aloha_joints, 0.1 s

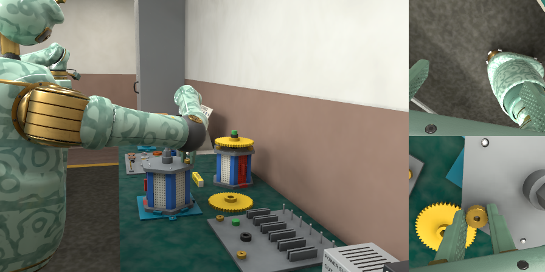R joints 85 11 -64 67 115 -132 -97, 592 -80 183, 0 0 -100, -26 97 0, 25. L joints 149 80 -117 118 156 -133 87, 382 399 323, 0 1 -100, 0 -100 -1, 110. Torso joints 270. Base. Camera -184 -834 487, 74 65 -20, 66 -75 1
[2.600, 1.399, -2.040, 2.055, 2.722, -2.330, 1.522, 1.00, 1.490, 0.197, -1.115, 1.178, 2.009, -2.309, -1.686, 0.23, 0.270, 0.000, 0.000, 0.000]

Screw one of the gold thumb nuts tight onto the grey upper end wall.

[2.600, 1.399, -2.040, 2.053, 2.722, -2.330, 1.520, 1.00, 1.536, 0.210, -1.203, 1.170, 2.034, -2.226, -1.221, 0.00, 0.269, 0.000, 0.000, 0.000]
